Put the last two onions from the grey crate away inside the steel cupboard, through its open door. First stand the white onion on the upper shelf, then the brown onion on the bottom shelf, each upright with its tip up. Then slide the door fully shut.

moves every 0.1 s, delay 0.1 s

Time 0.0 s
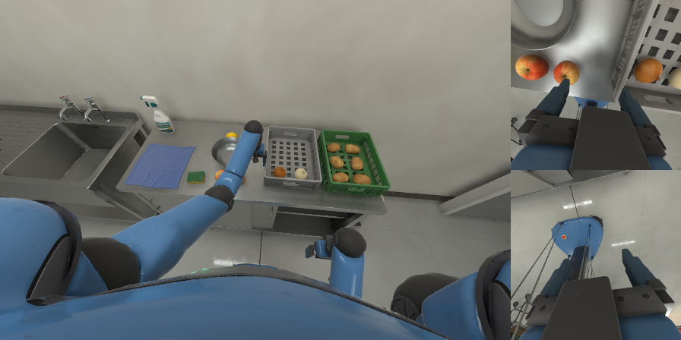C556 R566679273500600500600500491094e552645198 L501679381500600500600500491094e474629306

hold
R500500507501500500500 L497501494
R500501518503500500500 L492504486501501500500
R500501532506500499500 L487508475501502500500
R500502545508500499500 L482510466501502500500
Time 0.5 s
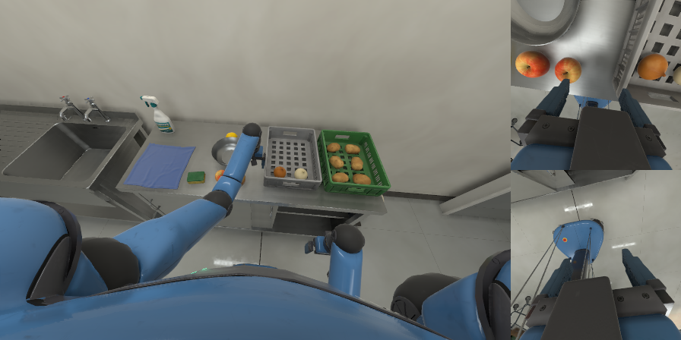C556 R566680280500600504600500491094e554647203 L498681375500600501599500490094e471635300

R501501554508500499500 L478512460502502500500
R501500557508500499500 L477513457502503500500
R501499558508500499500 L476514456501503500500
R501498557507500499500 L477514457501503500500
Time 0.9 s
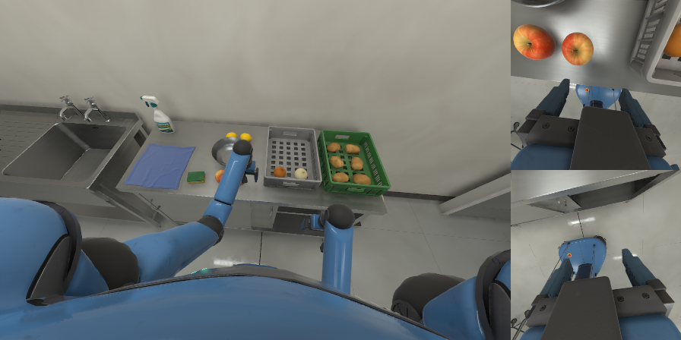C556 R566680305502599516600500491094e558653222 L489686356501600504599500486094e463647280

R501497557506500500500 L477514456502503500500
R501497557506500500500 L477513456502503500500
R501497556506500499500 L478513458501503500500
R501498557505500499500 L479513459501503500500
